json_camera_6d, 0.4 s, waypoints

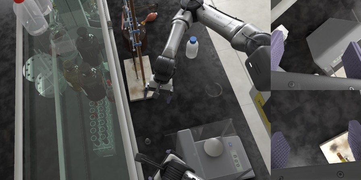R 97 32 1209, -13 75 65, -99 -17 0, 94. L 91 258 894, -13 14 98, 58 -79 19, 94. Camera 1372, -11 -46 -88
{"right": {"position": [0.097, 0.032, 1.209], "rotation": [-0.108, 0.645, -0.756, -0.986, -0.167, -0.001], "gripper": 0.094}, "left": {"position": [0.091, 0.258, 0.894], "rotation": [-0.804, -0.594, -0.022, 0.580, -0.791, 0.194], "gripper": 0.094}}

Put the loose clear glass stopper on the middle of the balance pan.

{"right": {"position": [0.082, 0.151, 1.297], "rotation": [-0.352, 0.380, -0.855, -0.900, -0.388, 0.198], "gripper": 0.094}, "left": {"position": [0.091, 0.258, 0.894], "rotation": [-0.804, -0.594, -0.022, 0.580, -0.791, 0.193], "gripper": 0.094}}
